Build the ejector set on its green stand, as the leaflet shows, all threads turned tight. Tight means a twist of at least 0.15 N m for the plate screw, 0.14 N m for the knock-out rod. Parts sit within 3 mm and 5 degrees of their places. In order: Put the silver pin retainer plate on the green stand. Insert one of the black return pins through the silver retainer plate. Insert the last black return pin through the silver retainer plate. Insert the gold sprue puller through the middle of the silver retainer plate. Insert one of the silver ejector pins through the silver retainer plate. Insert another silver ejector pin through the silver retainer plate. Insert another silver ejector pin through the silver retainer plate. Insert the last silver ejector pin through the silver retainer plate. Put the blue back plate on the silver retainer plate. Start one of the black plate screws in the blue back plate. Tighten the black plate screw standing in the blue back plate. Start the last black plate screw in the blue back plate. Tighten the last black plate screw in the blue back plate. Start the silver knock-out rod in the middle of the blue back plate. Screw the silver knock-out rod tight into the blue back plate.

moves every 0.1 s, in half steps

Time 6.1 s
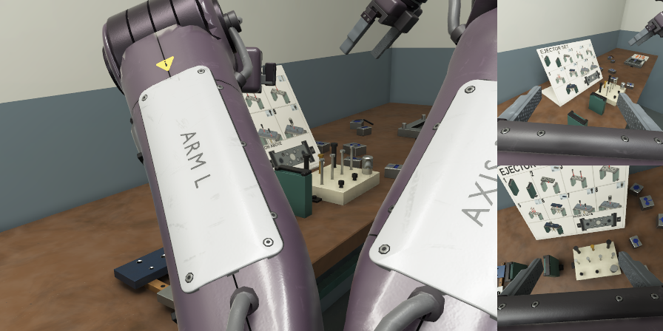C517 R559515497446576537569514571110e667477456 L493515407508517598600504492110e508537275

R501498498 L501498498
B500496494
B499485479
L504500501 B497471462
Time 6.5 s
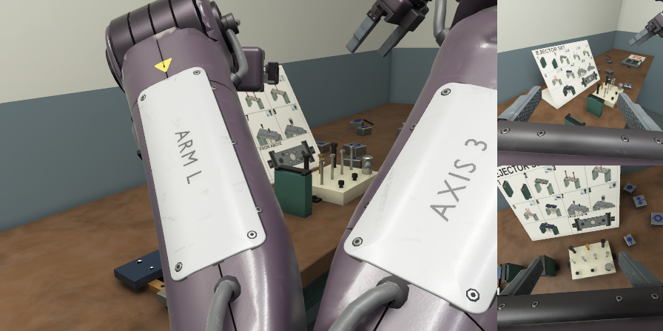C517 R565514500448576539572513568110e670477456 L496515413512517598599504487110e507537280

B495462449
B495460446
B496465452
B498475468
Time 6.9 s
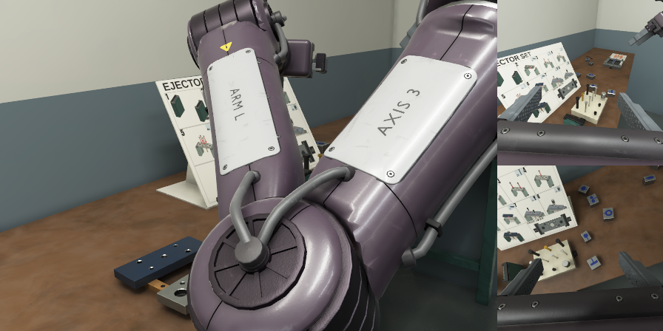C517 R600515519454576546581515556110e694477456 L519515443526518595596505473110e506537307

B499490486
hold
hold
hold
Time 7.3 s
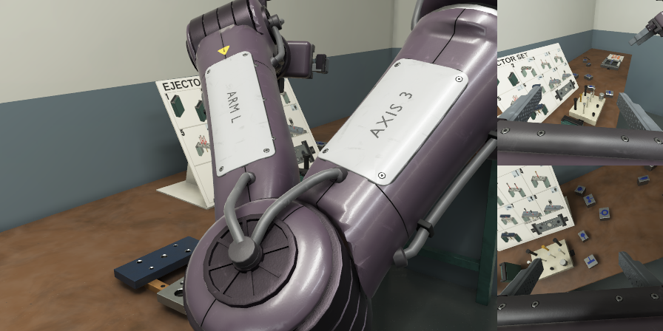C517 R599514517455576547582514556110e698477456 L517515442527517595596504472110e506537310

hold
hold
hold
R501498496
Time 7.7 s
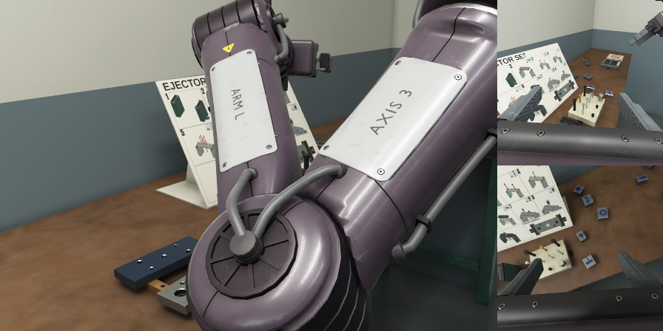C517 R601515519455576547582515556110e698477455 L519515444527518595596504471110e506537311

hold
hold
hold
R500500500
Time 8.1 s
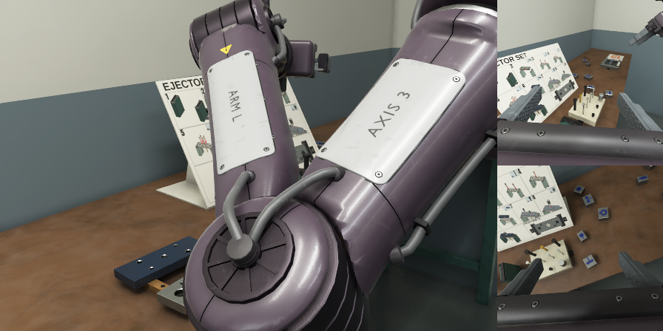C517 R600515518455576547582514556110e698477455 L518515443527517595596504472110e506537311

R494504500497500503500
R485510502492500506500e493514525
R477516502490498508500e488526538
R466524503487498509500e486530546
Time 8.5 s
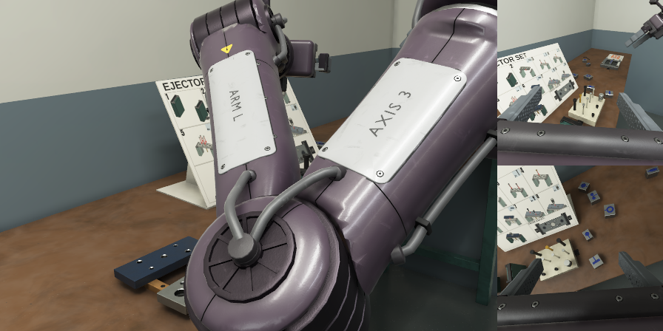C517 R596518519451577542581522555110e697480460 L519515443527517595596504472110e506537311

R458530503483498508500e479530556
R448536502481496507500e473530563
R440540500481494507500e461532566
R433546494481494503500e453528572
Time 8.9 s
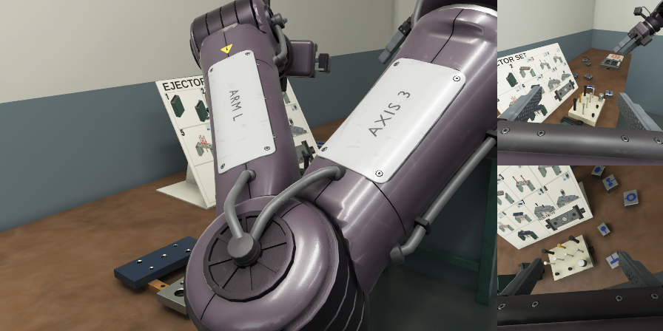C517 R584526520446579528577534554110e690487473 L519515444527517595596504472110e506537311

R428550489480492499500e442524577
R427554486483492495500e432518575
R426554484486492490500
R431554481489490487500
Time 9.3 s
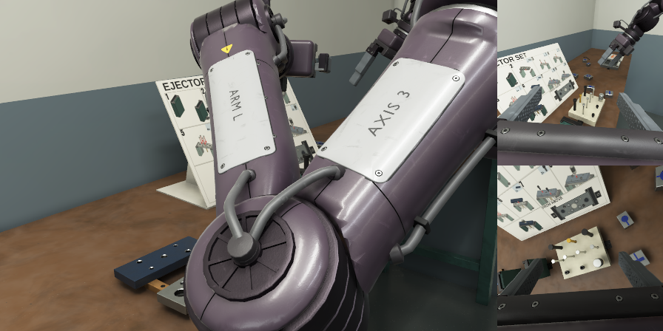C517 R568539517449585514576536554110e676491489 L519515444527517595596504472110e506537311

R439554481495490482500e416494558 Le499500504
R447550488499492479500e416482550
R454542494504494478500e412472542
R466542497506494477500e416472533
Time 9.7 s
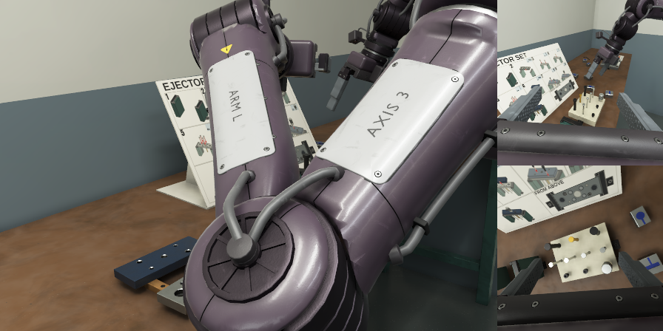C517 R557549516460591511577527558110e658488500 L518515443527517595596504472110e506537311

R476532506510496478500e423472525
R482524512512498480500e431468517
R488518513513498483500e439468510
R494510515512498485500e448474507
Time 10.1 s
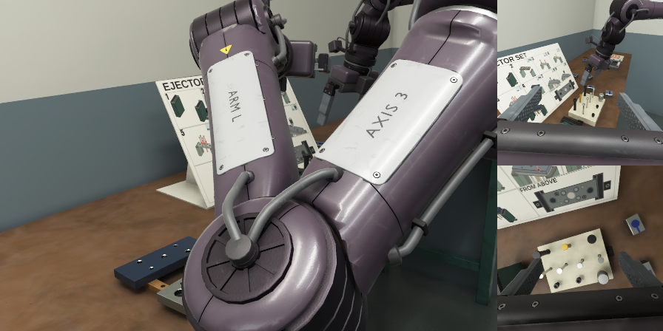C517 R553555518475595518578509561110e643481504 L518515443527517595596504472110e506537311

R498506514509498488500e460478504
R499502510508500492500e468486502
R500500506505500495500e481492501
hold
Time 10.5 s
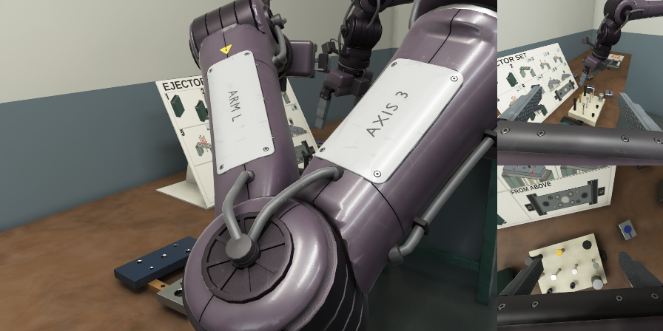C517 R552556521481595523578500562110e637478504 L518515443527517595596504472110e506537311

hold
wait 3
R501496496
hold
R503498497
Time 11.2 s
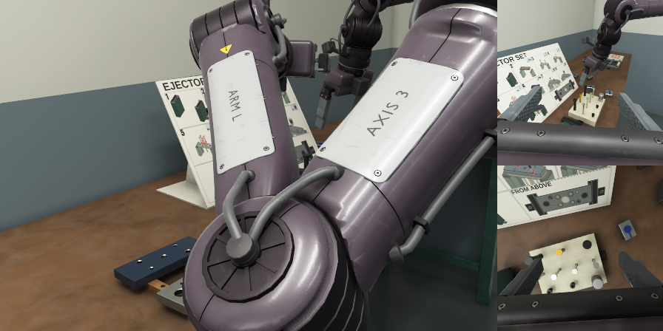C517 R552556521481595523578500562110e637477504 L518515443527517595596504472110e506537311

hold
hold
R501498498 L492510485493502504466
L479524471485504508500
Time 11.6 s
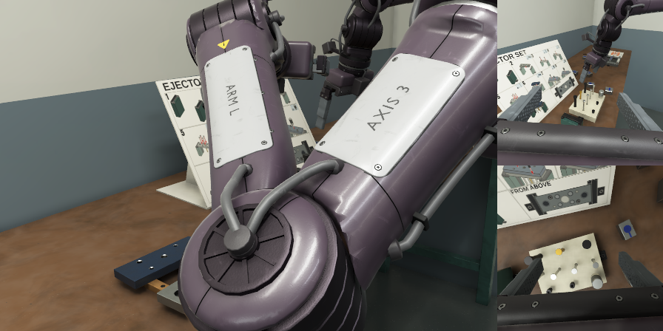C517 R552556521481595523578500562110e638478504 L517517442528522594595505470110e505535310

L473530464481506509500
L471534461479508509500
L469540461477508510500
L468546458476508512500
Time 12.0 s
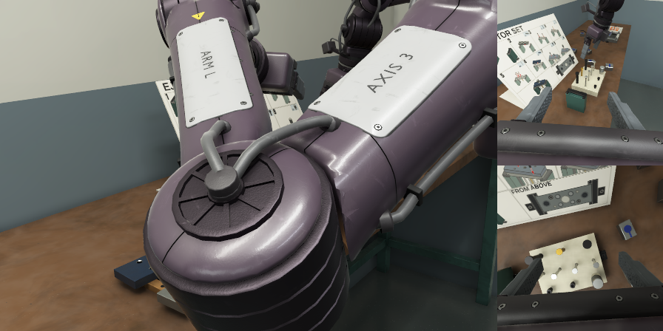C517 R552556521481595523578500562110e638478504 L510525433531539587593507464076e502527305

L469552454474508514500
L465556453471508515500
L464562451469510514500
L464566449467510514500
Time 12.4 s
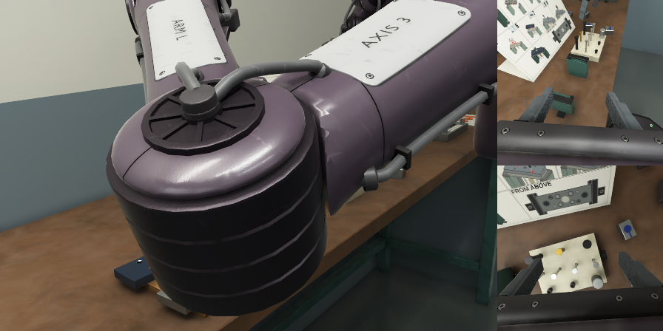C517 R552556521481595523578500562110e638478504 L503536425531557576590508457076e499518302

L466568451467510516500
L465570453467510516500e478482521
L468568456469510516500e478478519
L468564456469510514500e477478523
